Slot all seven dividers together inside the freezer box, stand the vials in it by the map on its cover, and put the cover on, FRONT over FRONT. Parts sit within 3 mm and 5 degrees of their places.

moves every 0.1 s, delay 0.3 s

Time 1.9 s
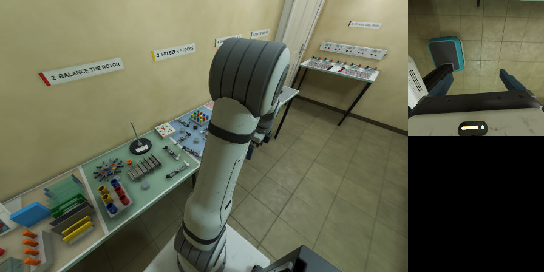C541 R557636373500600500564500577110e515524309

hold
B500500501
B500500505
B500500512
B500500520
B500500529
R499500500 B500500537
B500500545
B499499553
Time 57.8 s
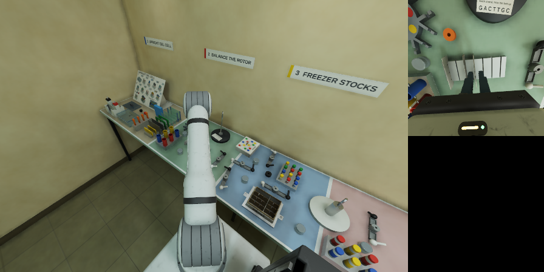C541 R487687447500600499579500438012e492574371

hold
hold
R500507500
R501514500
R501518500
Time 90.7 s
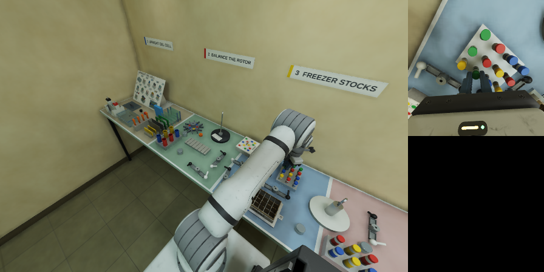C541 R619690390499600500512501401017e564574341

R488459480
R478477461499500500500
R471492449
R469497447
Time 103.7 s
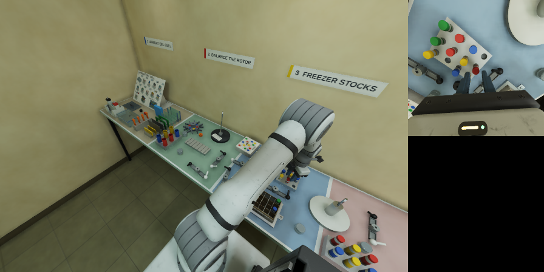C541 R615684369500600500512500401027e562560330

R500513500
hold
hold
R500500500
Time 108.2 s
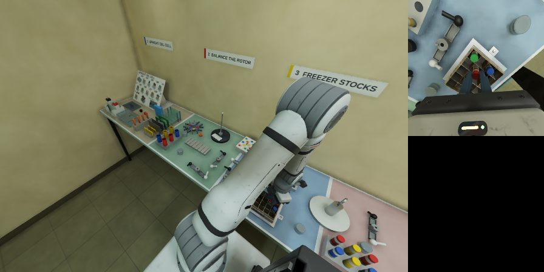C541 R580687338500600500512500401017e550542317

hold
hold
R500500500500500500510
hold
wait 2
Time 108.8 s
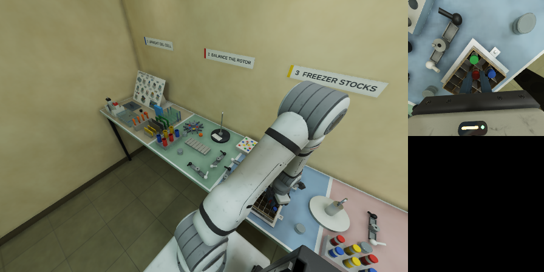C541 R581690338500600500512500401017e552544319

R500495500
R500487501
R507482510
R518483525
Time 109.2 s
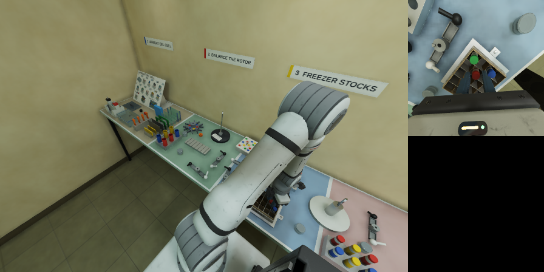C541 R581690338500600500512500401027e552544319

R528488538
R532494544
R532498545
R533500545
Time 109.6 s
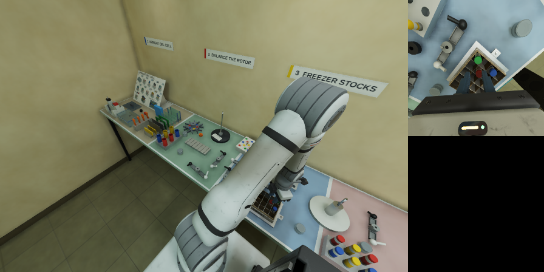C541 R584684342500600500512500401027e550542318

R533500545
R533500544
R532500543
R529501540
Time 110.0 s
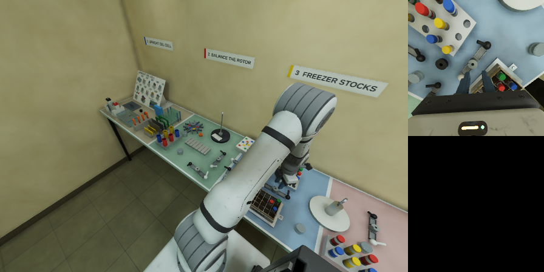C541 R596683360500600500512500401027e553548326

R523502532
R516504521
R509503511
R503502504
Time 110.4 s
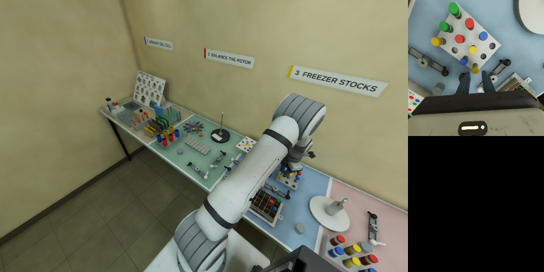C541 R609683377499600500512500401027e558559333

hold
hold
hold
hold
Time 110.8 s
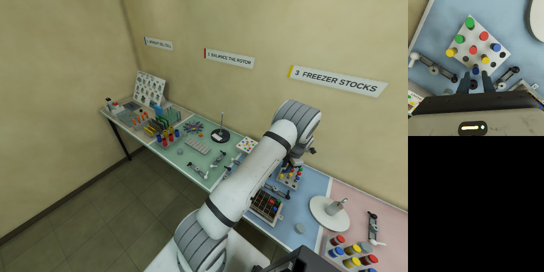C541 R613684383500600500512500401027e560564336

R499506500
R499512500
R499515500
R500512500
R500507500
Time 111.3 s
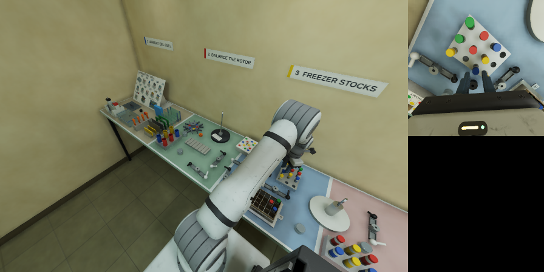C541 R613685383500600500512500401027e560564337

hold
hold
R500500500
hold
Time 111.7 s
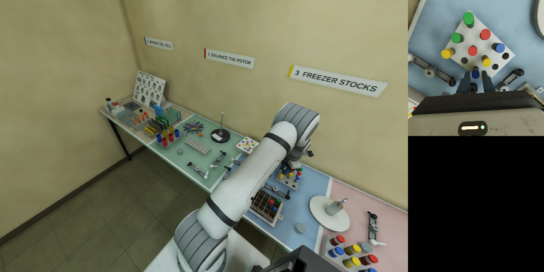C541 R613690383500600500512500401027e562567338

hold
R499500500500500500487
hold
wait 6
R500500500500500500494
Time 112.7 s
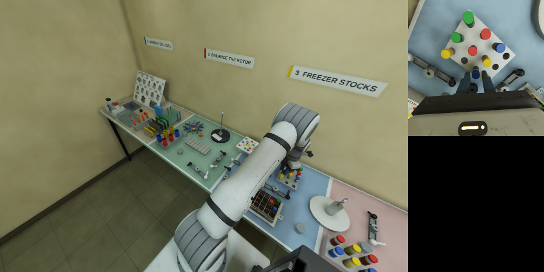C541 R613690383500600500512500401027e562567338

hold
R500494500
R500484500
R500468500
R500453500
R494448493
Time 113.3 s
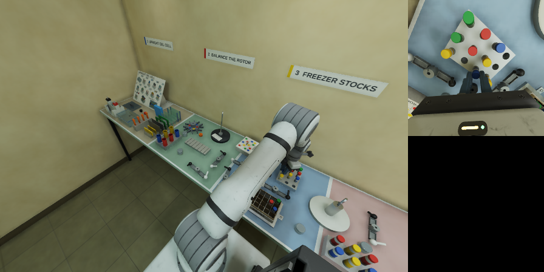C541 R613690383500600500512500401017e562567338

R482457481
R470473468
R462487460
R459495457
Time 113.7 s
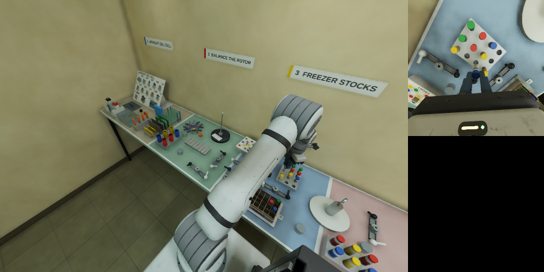C541 R612674382500600500512500401017e557557333

R458499456
R458500455
R457502455
R464510462
